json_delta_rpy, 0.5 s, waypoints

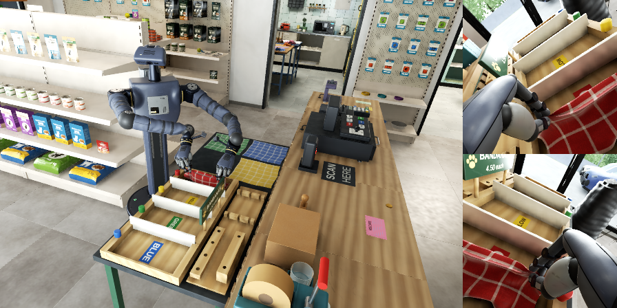R 591 50 83, 30 10 -95, 72 -67 16, 0, tips 15 29 123, 23 43 123, 5 43 123, -10 43 56, -22 42 51. L 706 179 81, 5 -19 -98, -72 67 -16, 0, tips 15 -33 124, 22 -47 124, 8 -47 124, -10 -43 56, -22 -41 51. Base. Camera 1873 -306 929, -79 37 -49, 40 92 5

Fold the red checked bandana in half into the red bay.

{"right": {"position": {"x": 15.2, "y": -14.7, "z": -17.1}, "rotation": {"roll": -3.5, "pitch": -3.5, "yaw": 0.1}, "thumb": {"thumb_x": 0.2, "thumb_y": 3.2, "thumb_z": -0.7}, "index": {"index_x": -0.2, "index_y": -0.7, "index_z": 0.0}, "middle": {"middle_x": 0.0, "middle_y": -0.6, "middle_z": -0.4}, "ring": {"ring_x": -0.1, "ring_y": 0.3, "ring_z": -0.2}, "little": {"little_x": 0.7, "little_y": -0.9, "little_z": 0.8}}, "left": {"position": {"x": 14.7, "y": -14.6, "z": -17.5}, "rotation": {"roll": -2.9, "pitch": -3.7, "yaw": 0.0}, "thumb": {"thumb_x": 2.5, "thumb_y": -20.4, "thumb_z": -7.2}, "index": {"index_x": -2.2, "index_y": 10.3, "index_z": -4.0}, "middle": {"middle_x": -2.5, "middle_y": 8.3, "middle_z": -4.7}, "ring": {"ring_x": -0.1, "ring_y": -0.2, "ring_z": -0.3}, "little": {"little_x": 0.4, "little_y": 0.2, "little_z": 0.3}}}
